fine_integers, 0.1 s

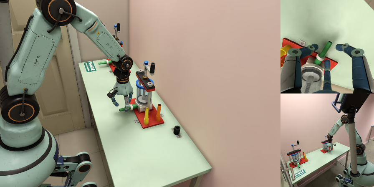R 392 78 58, 2 0 -100, -1 100 0, 55, tips 0 -36 147, 30 17 147, -30 18 147. Base. Camera 158 -691 741, 31 73 -60, 93 -36 3
39168,7841,5780,-185,31263,40,5463,0,-3616,14687,3008,1746,14697,-3025,1760,14661,0,0,0

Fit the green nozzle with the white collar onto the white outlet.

38064,5696,9013,-181,31273,40,6998,0,-4332,14661,3708,2143,14674,-3726,2155,14638,0,-1,0
